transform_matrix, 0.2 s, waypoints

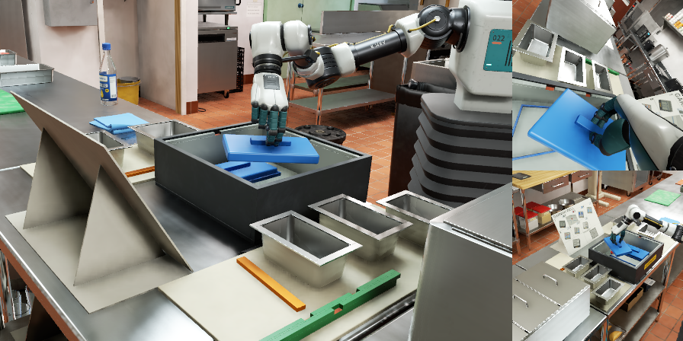R 472 -562 1068, -3 -7 -100, 95 32 -5, 12, tips 14 34 123, 22 61 125, 6 61 125, -10 43 56, -22 41 51. Base. Camera 1544 -434 1395, -93 -14 -35, -16 99 4
matrix: -0.319 0.947 -0.035 0.472 0.946 0.316 -0.069 -0.562 -0.054 -0.055 -0.997 1.068; gripper: 0.012; thumb: 0.014 0.034 0.123; index: 0.022 0.061 0.125; middle: 0.006 0.061 0.125; ring: -0.010 0.043 0.056; little: -0.022 0.041 0.051
base: 0.000 0.000 0.000

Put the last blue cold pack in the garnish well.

matrix: -0.486 0.873 -0.028 0.465 0.871 0.482 -0.090 -0.542 -0.065 -0.068 -0.996 1.055; gripper: 0.000; thumb: 0.017 0.064 0.110; index: 0.020 0.044 0.119; middle: 0.005 0.044 0.116; ring: -0.010 0.042 0.056; little: -0.021 0.041 0.051
base: 0.000 0.000 0.001
